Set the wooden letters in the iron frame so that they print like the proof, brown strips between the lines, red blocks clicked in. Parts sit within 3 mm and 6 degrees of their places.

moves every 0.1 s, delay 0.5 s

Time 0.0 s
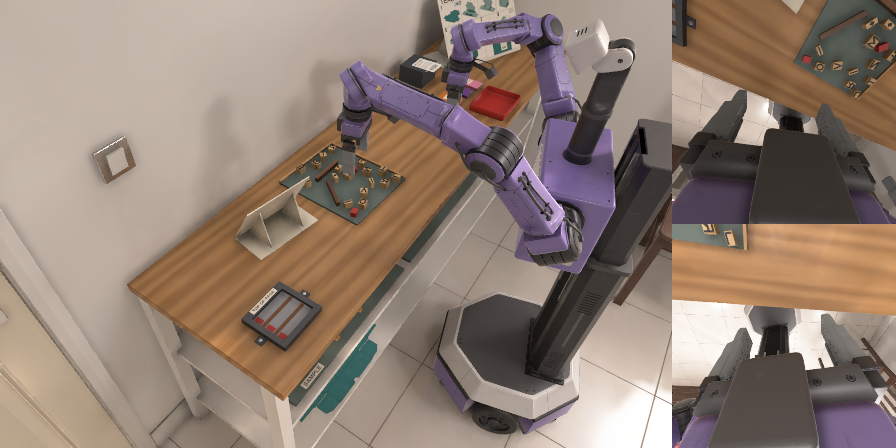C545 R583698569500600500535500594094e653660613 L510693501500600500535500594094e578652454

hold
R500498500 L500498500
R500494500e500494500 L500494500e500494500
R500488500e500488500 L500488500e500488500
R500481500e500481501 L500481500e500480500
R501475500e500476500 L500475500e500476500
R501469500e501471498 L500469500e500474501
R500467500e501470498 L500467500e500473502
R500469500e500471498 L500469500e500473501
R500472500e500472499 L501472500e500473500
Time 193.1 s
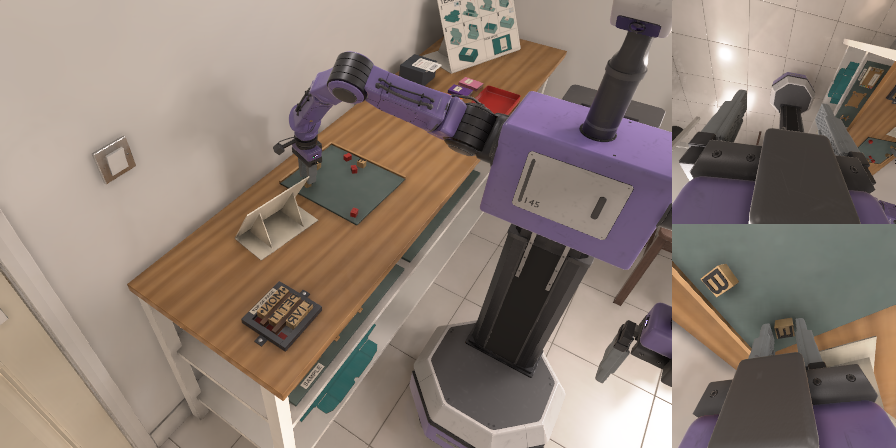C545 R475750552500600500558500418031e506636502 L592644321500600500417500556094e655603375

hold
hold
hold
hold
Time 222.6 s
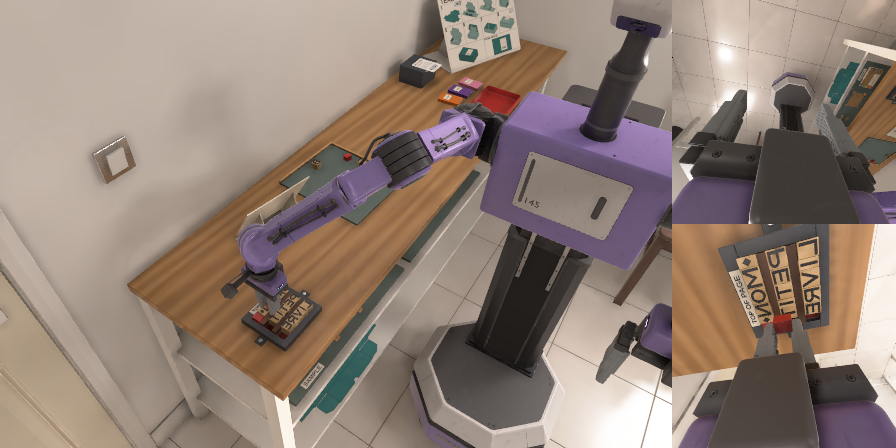C545 R458741420501600502580500440022e528639433 L592644321500600500417500556094e655603375

R500500500
hold
R501501500
R501503500
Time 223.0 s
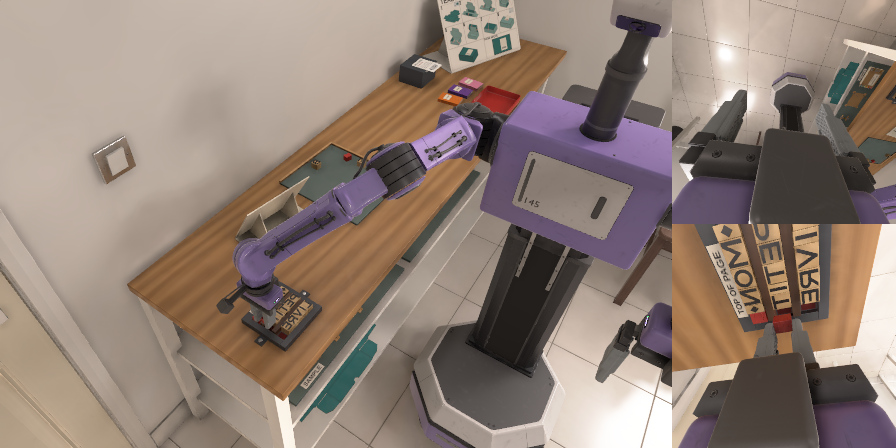C545 R456745416500600500581500442022e526646433 L592643321500600500417500556094e655603375

R501506500
R501509500
R500509500
R500509500
R501506501
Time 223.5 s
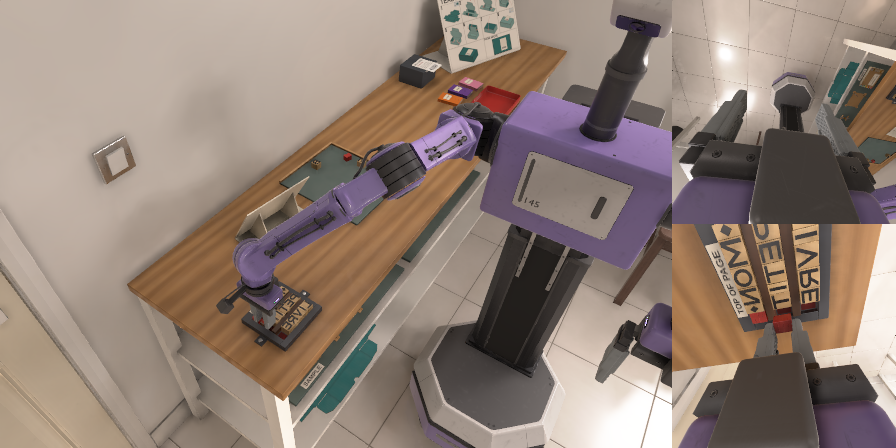C545 R456745416500600500581500442022e526646433 L592644321500600500417500556094e655603375

R502504503
R502502503
R502502503
R501502501
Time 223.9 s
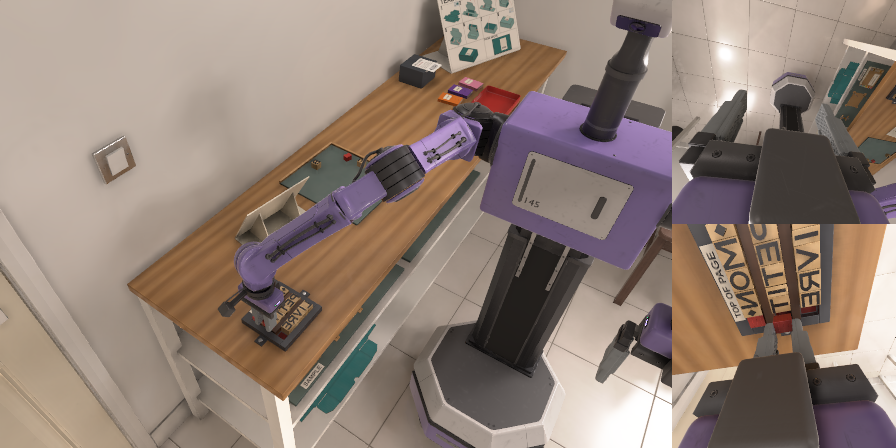C545 R456748416500600500581500442022e525648433 L592644321500600500417500556094e655603375

R501504501
R500505500501500500500
R500507500
R500506500
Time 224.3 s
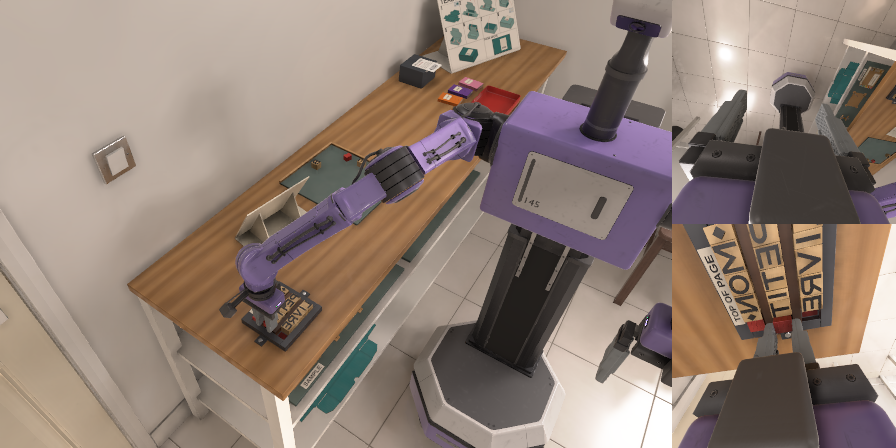C545 R457749416500600500581500442022e525648433 L592644321500600500417500556094e655603375

R500504500
hold
hold
R500501500500500500510
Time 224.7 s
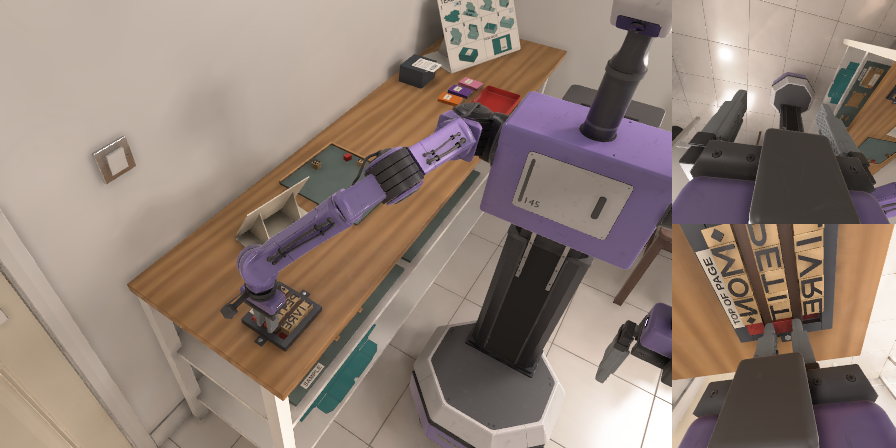C545 R457751417500600500581500442022e525649433 L592644321500600500417500556094e655603375

R500501500500500500506
hold
hold
hold
hold
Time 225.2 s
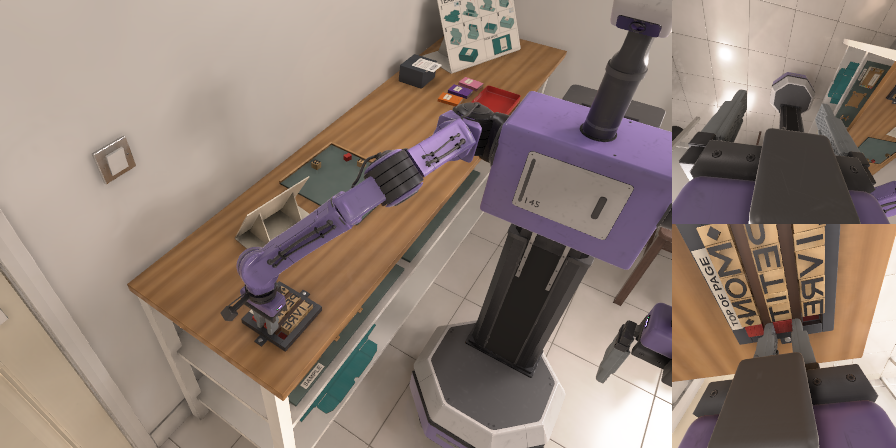C545 R457752416500600500581500442022e525650433 L593643321500600500417500556094e655603375

R499500500
R499496500
R499491500
R500489500
R500491500
hold
R500498500
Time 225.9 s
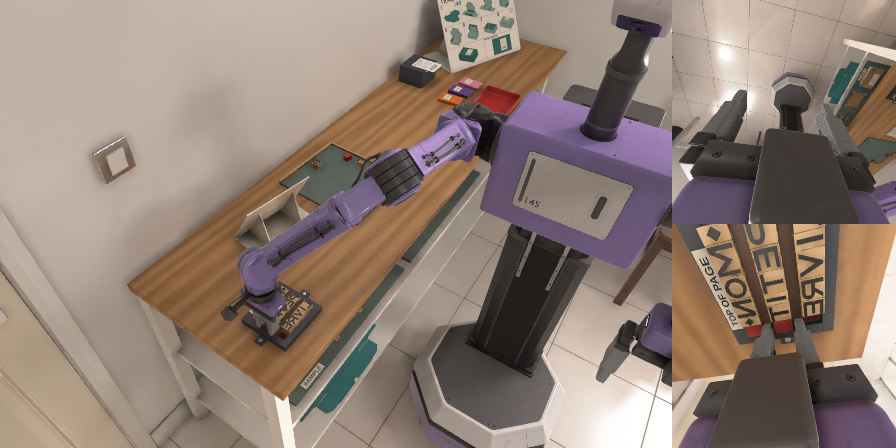C545 R457752416500600500581500442028e525650433 L593644321500600500417500556094e655603375

hold
R500500500500500500479
hold
hold
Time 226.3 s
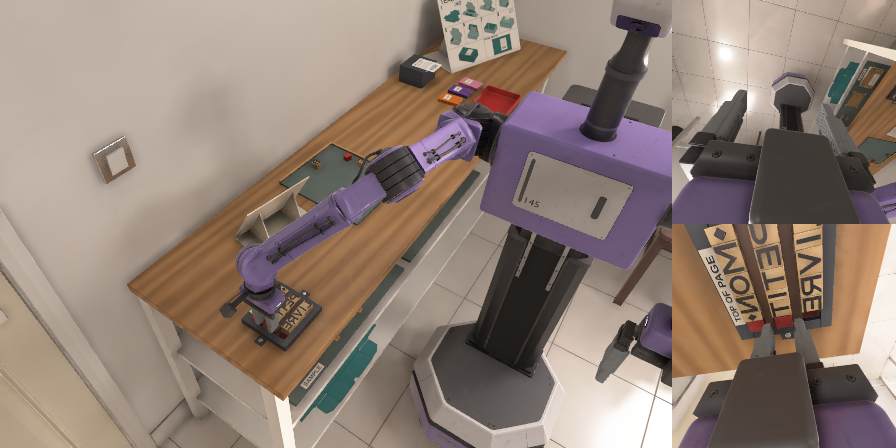C545 R457749416500600500581500442028e525648433 L593643321500600500417500556094e655603375

hold
R500502500
R500506500
R500509500
R500510500
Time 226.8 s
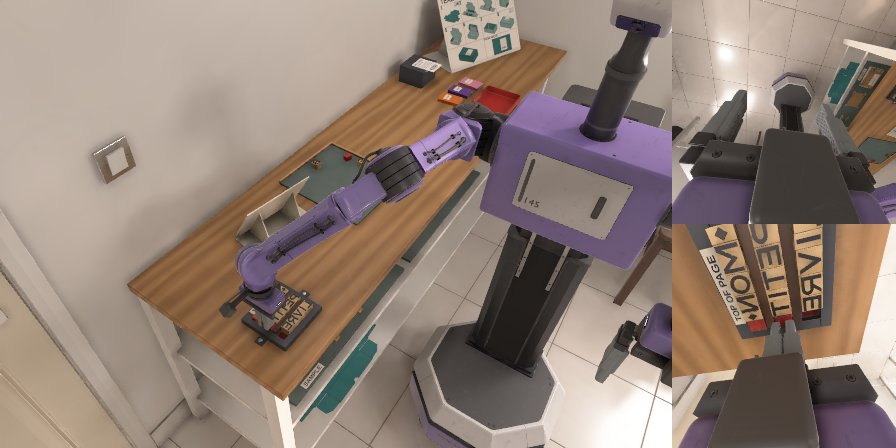C545 R457749416500600500581500442005e525648433 L592644321500600500417500556094e655603375

R500510500
R500509500
R500511500
R500513500
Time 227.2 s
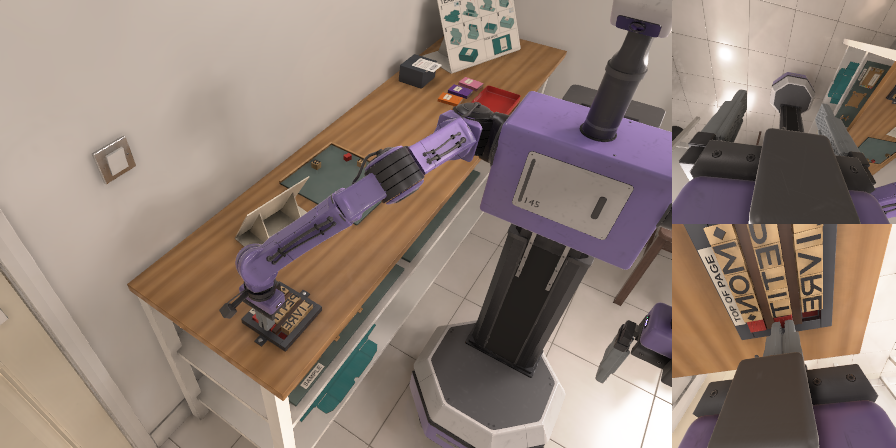C545 R457750416500600500581500442005e525648433 L592644321500600500417500556094e655603375

R500514500500500499500
hold
hold
hold
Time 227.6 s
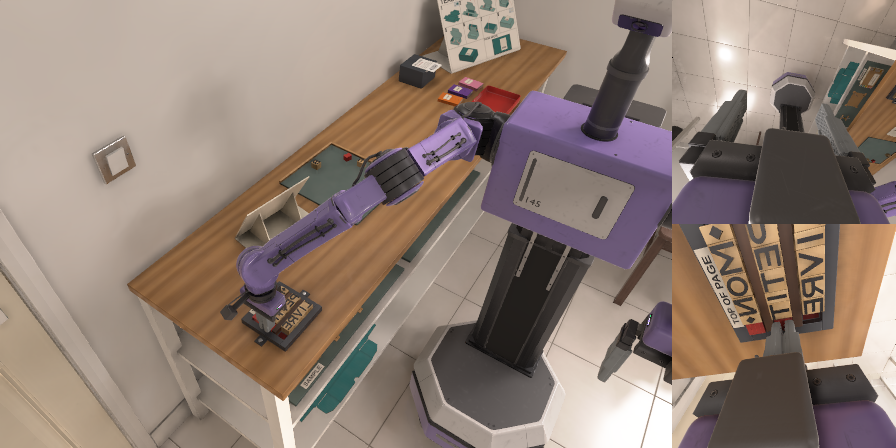C545 R457751416499600500582501442005e524650433 L593643321500600500417500556094e655603375

R500518500
R500520500
hold
hold
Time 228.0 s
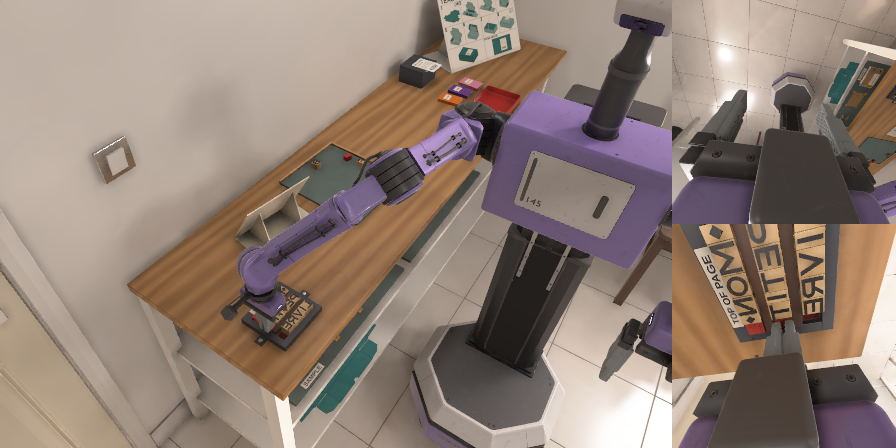C545 R457751416499600501582501442005e524651433 L594643321500600500417500556094e655603375

hold
R500517500
R500512500
R500499500
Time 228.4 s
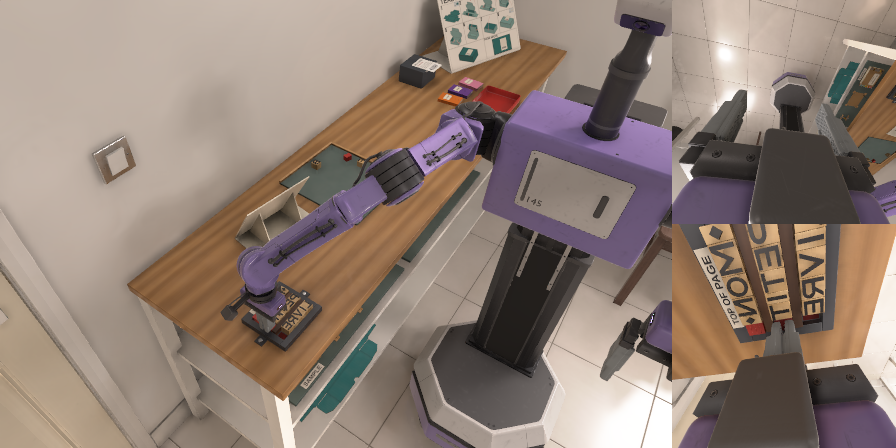C545 R457751416499600501582501442005e524651433 L594643321499600500417500556094e655603375

R500485500
R501470503499501500500e508474498
R503457508499503500525e511468498
R508454521500508500500e513463500
R511456534500513500500
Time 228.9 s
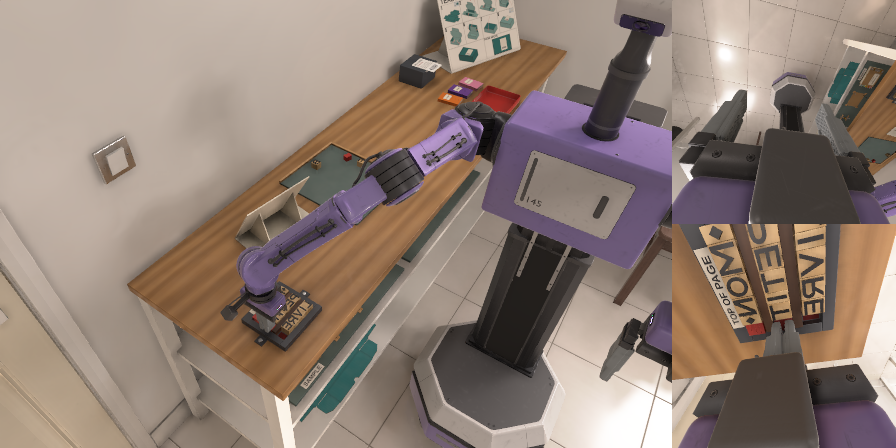C545 R457751416499600501582501442005e524651433 L594643321500600500417500556094e655603375

R514457549500517500500
R516456559500521500500
R519455566500523499500
R522455570501524499500e519458515
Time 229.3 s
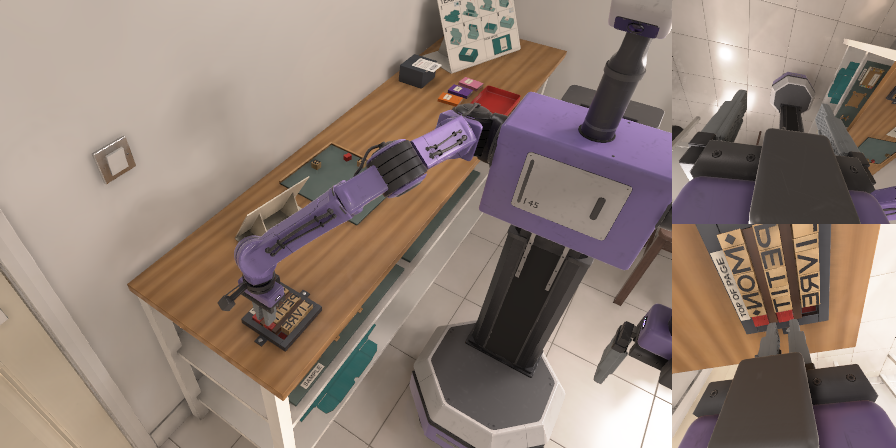C545 R457742418500600500580500441029e526644433 L592644321500600500417500556094e655603375

R523458573501524499500e518463516
R523462575501524499500e516467517
R523467577500524499500e511471520
R523471578500524499500
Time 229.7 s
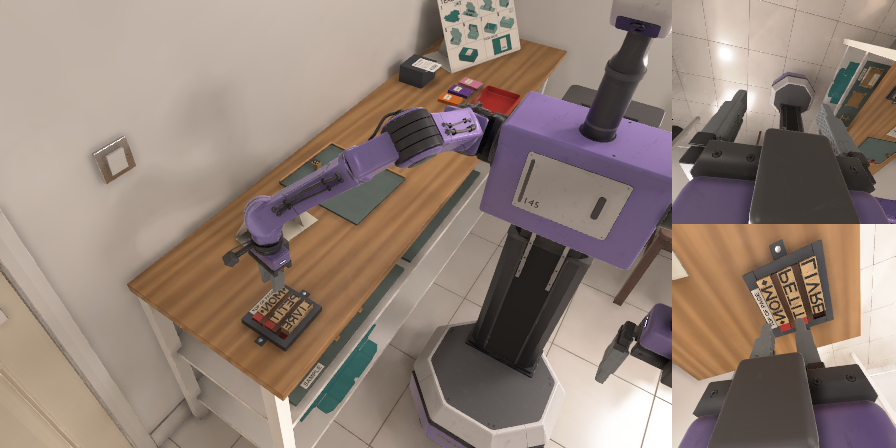C545 R461727434499600500567500426030e532629435 L592644321500600500417500556094e655603375

R524476580500524500500
R525480581501525500500
R525486582501525499500e493488523
R525491583501524499500e487493525
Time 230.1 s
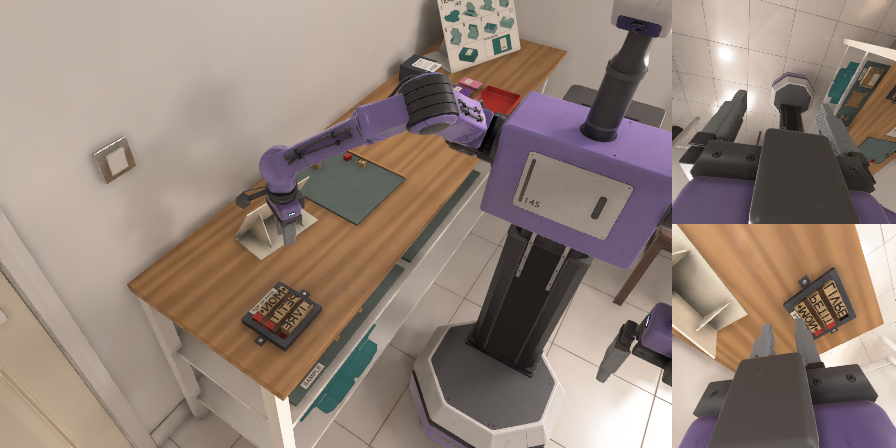C545 R469713458500600500544500410030e537615441 L593643321500600500417500556094e655603375

R525498583501524499500e480496529
R524503584501524500500e476499533
R525509584501524500500e471503538
R525514583501524500500
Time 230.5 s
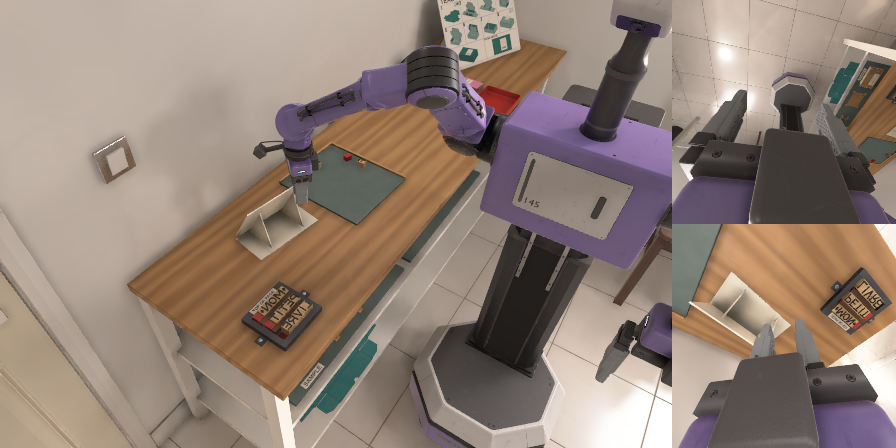C545 R476705484499600499518499402030e539607449 L593643321500600500417500556094e655603375

R525520582501524499500
R524525581501524499500
R523530579501524500500
R522534578501525500500
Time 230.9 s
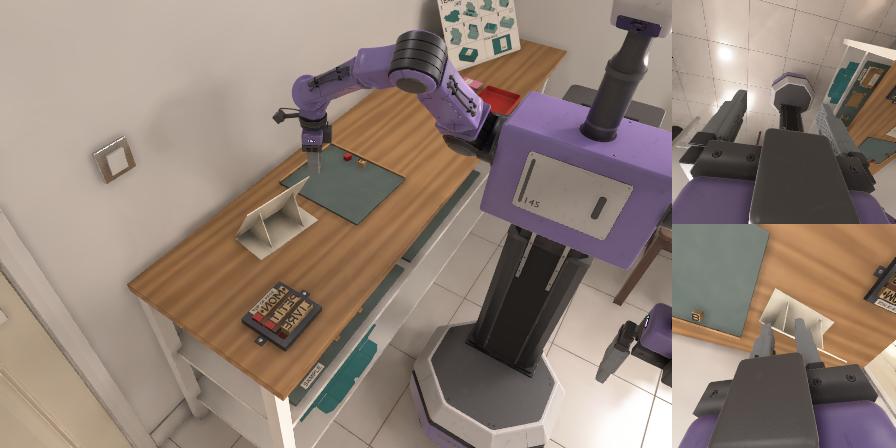C545 R484704512500600499490499401030e534604458 L592643321500600500417500556094e655603375

R522539577502525500500
R522542575502524500500
R522546572502524500500
R521548569501523500500
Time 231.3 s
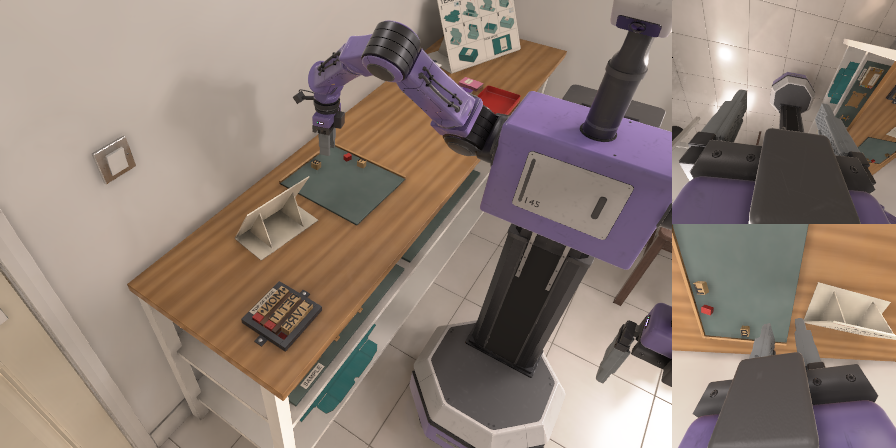C545 R492711538500600499463499407030e523607474 L593644321500600500417500556094e655603375

R518553560501521500500e489556553
R515555551501518500500e491559542
R511544535501513500500
R507528522501508500500
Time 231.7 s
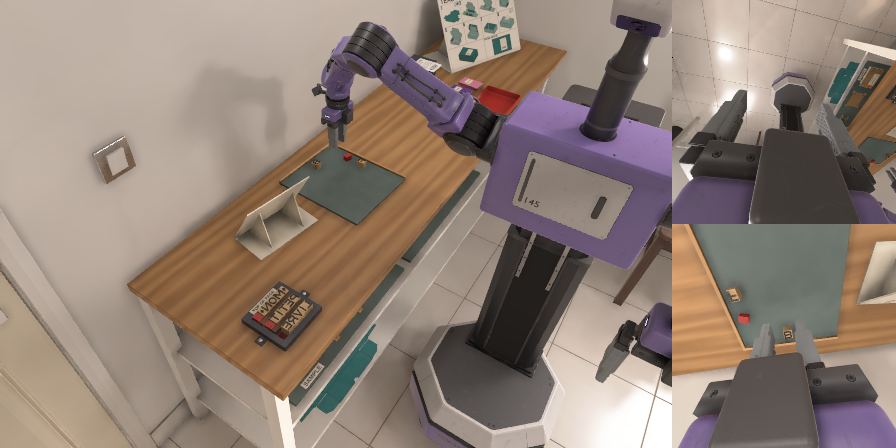C545 R499723563500600499439499421030e515617495 L592643321500600500417500556094e655603375

hold
hold
hold
hold
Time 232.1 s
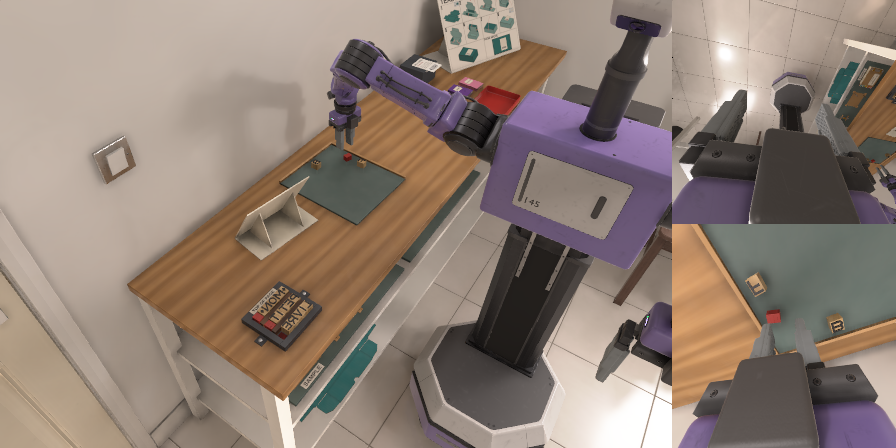C545 R505741582500600499422500438030e511634514 L592643321500600500417500556094e655603375

hold
R499505501501499500500
R499509501501498500500
R500515501
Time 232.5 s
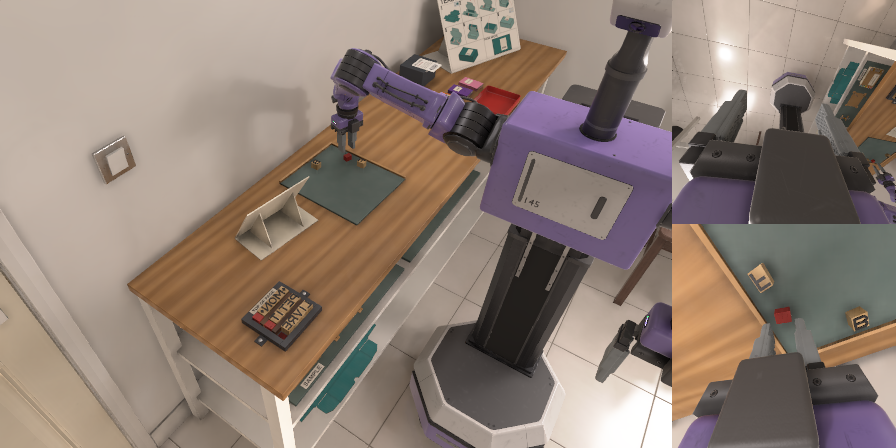C545 R506745586500600499419500442030e510641519 L593643321500600500417500556094e655603375

R500518501
R500516500500499500500
R500511500
hold
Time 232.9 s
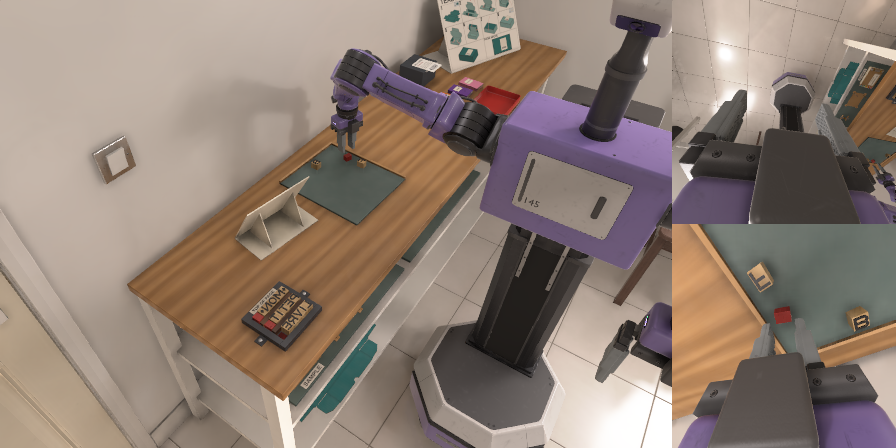C545 R506746586500600500419500441030e510641519 L592643321500600500417500556094e655603375

hold
hold
R500500500500500500485
hold
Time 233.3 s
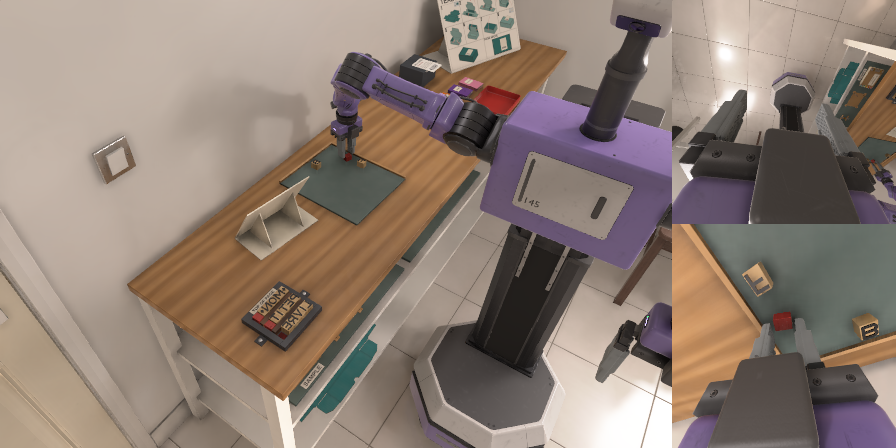C545 R506752587500600500420500440030e511644520 L592643321500600500417500556094e655603375

hold
hold
hold
R500501500500500500504
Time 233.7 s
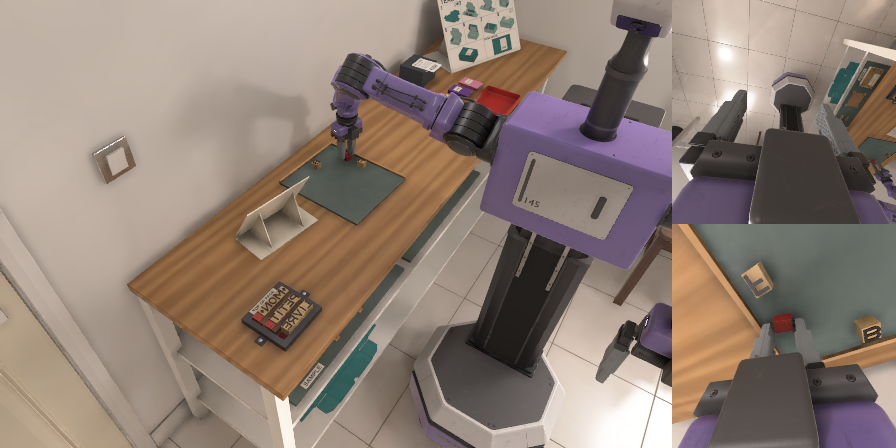C545 R506752587500600500420500440027e511645521 L592644321500600500417500556094e655603375

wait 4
R500496500
R500490499
R500477499
R499466496500499500500
R497463485500496500500
R494466472500491500500
R490472455500486500500
